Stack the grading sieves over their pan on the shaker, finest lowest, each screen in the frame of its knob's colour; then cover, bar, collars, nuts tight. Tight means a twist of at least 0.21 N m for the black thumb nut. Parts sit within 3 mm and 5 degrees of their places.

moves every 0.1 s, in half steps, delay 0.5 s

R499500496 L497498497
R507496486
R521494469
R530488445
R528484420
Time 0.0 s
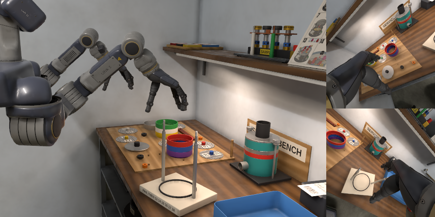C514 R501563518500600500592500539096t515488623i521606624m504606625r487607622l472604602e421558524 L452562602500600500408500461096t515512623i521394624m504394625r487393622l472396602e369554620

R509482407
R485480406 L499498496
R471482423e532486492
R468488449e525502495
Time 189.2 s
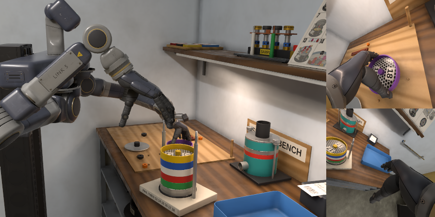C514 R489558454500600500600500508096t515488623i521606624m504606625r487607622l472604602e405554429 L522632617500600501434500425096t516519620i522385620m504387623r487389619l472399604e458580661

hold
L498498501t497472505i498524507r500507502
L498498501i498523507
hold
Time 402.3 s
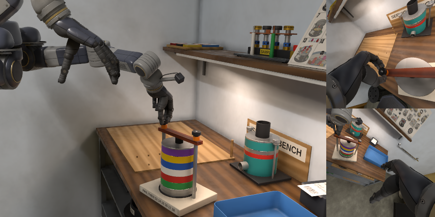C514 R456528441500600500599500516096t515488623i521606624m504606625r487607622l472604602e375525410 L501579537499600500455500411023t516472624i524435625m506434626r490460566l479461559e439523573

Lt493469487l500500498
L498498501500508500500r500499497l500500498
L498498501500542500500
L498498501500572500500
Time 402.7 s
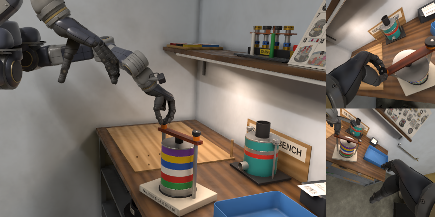C514 R456528441500600500599500516096t515488623i521606624m504606625r487607622l472604602e375525410 L501579537500600500422500437019t522470624i524435625m506437624r490460562l479460555e440520588

L497496503499552498500t494469487r500499498l500499499e495496553
L497498503499518498500
L498498501500504500500
Lt493469486m499514494r499499499l500499499
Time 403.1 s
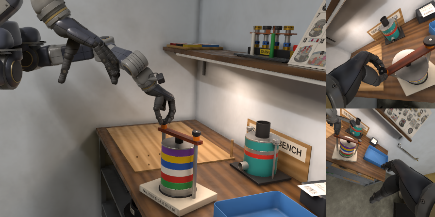C514 R456528441500600500599500516096t515488623i521606624m504606625r487607622l472604602e375525410 L501579537500600501418500442019t520470624i524436625m506436625r490459558l479460553e440520592

hold
L498498501500508500500
L497498503500542500500
L498498504500570500500e487504565
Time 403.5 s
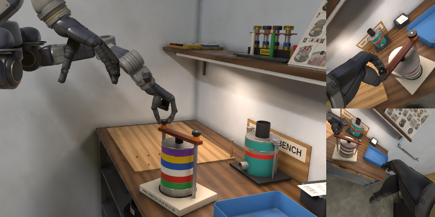C514 R456528441500600500599500516096t515488623i521606624m504606625r487607622l472604602e375525410 L501579537500600500405500469019t519470624i524436625m506436625r490458556l478459551e439519599

L498496504499554498500t493469486m500515493r500499500
hold
L500498503500504500500
hold
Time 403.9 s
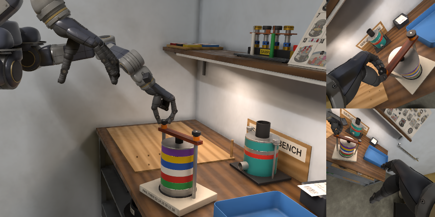C514 R456528441500600500599500516096t515488623i521606624m504606625r487607622l472604602e375525410 L501579537500600501404500471019t518470624i524436625m505436625r490458556l478458551e439519600

hold
L498498504500542500500
L498498504500576500500t492469486e487516547
L498496504497556500500
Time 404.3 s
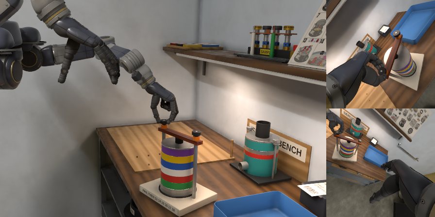C514 R456528441500600500599500516096t515488623i521606624m504606625r487607622l472604602e375525410 L501579537500600500400500506019t517470624i524436625m505436625r490457556l478458551e437520609

Lt486469486m501512495
L497496500500506500500
hold
hold
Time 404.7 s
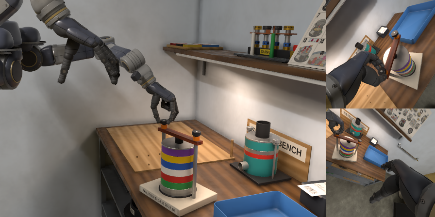C514 R456528441500600500599500516096t515488623i521606624m504606625r487607622l472604602e375525410 L501579537500600501402500518019t519470624i523436625m505436625r490457556l478458551e436522611

L496498501t490475490i499514496m501508496
Lt495492498i500505499m501503499
Lt500501500i500499500m500499500
L496496498t499502500i500498500m500498500
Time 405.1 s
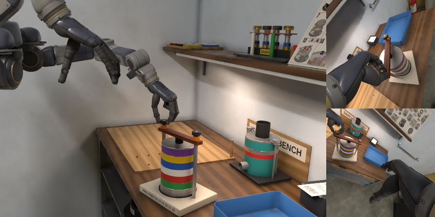C514 R456528441500600500599500516096t515488623i521606624m504606625r487607622l472604602e375525410 L501579537500600500408500540018t524470624i523435625m504439624r490457556l478458551e435523615

L494482499t498503500i500497500m500497500
L496466501t498504500i500496500m500496500e497478500
L497458503t495511501i500491500m500488500r500502504l500502503e499476496
L497460503t493509501i500493500m501489500r500501503l500501503
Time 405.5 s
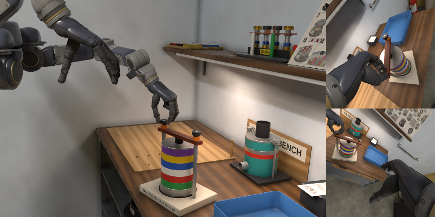C514 R456528441500600500599500516096t515488623i521606624m504606625r487607622l472604602e375525410 L501579538500600500408500540019t526470624i523434626m505438625r490457556l478458551e435523615

L497476503t493506500r500502506l501502505
L498490504m501498500r500500504l501501503
Lt497501500r500500504
Lm501500500r500500502l500500502
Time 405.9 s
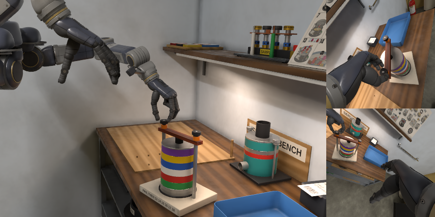C514 R456528441500600500599500516096t515488623i521606624m504606625r487607622l472604602e375525410 L501574537500600500409500541028t524474624i523430626m504434625r490457556l478458551e435519615

Lr500500502
Lr500500502l500500502
hold
Lr500501501l501500501
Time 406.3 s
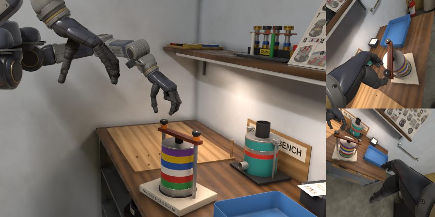C514 R456528441500600500599500516096t515488623i521606624m504606625r487607622l472604602e375525410 L501570537500600500409500541043t517482624i523424626m505424625r490459562l478460556e435518615

L493498501r500501501l501500501
L473486502
L449472501
L423460501e480464527
L410456501e476456528
L423462501
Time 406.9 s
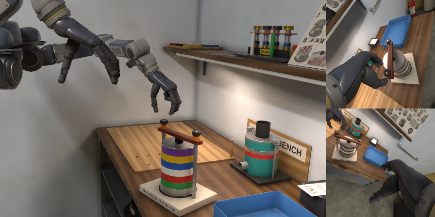C514 R456528441500600500599500516096t515488623i521606624m504606625r487607622l472604602e375525410 L501570537500600500409500541044t515483624i523424626m506424625r490459565l478460558e434518615

L444472502
L470484501
hold
hold
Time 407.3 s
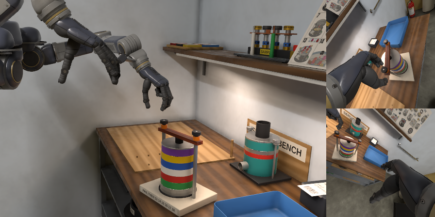C514 R456528441500600500599500516096t515488623i521606624m504606625r487607622l472604602e375525410 L491565537500600500409500541044t515483624i523424626m506424625r490460566l479460559e432513619

hold
L496498501
hold
hold
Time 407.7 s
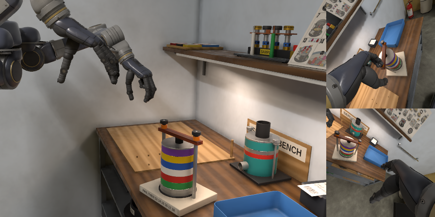C514 R456528441500600500599500516096t515488623i521606624m504606625r487607622l472604602e375525410 L479559537500600500409500541044t515483624i523424626m506424625r490460566l479460559e428508623

hold
hold
hold
hold
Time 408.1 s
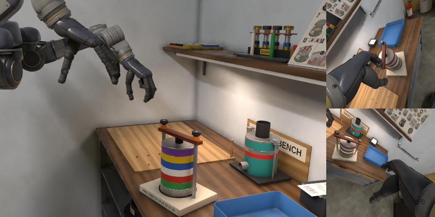C514 R456528441500600500599500516096t515488623i521606624m504606625r487607622l472604602e375525410 L479559537500600500409500541044t515483624i523424626m506424625r490460566l479460559e428508623

hold
hold
hold
hold
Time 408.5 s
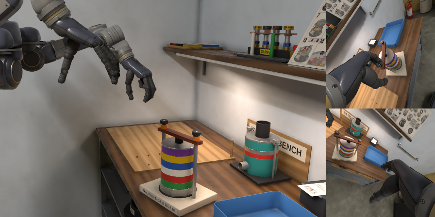C514 R456528441500600500599500516096t515488623i521606624m504606625r487607622l472604602e375525410 L479559537500600500409500541044t515483624i523424626m506424625r490460566l479460559e428508623

hold
hold
hold
hold
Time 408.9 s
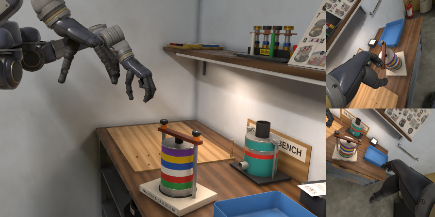C514 R456528441500600500599500516096t515488623i521606624m504606625r487607622l472604602e375525410 L479559537500600500409500541044t515483624i523424626m506424625r490460566l479460559e428508623

done
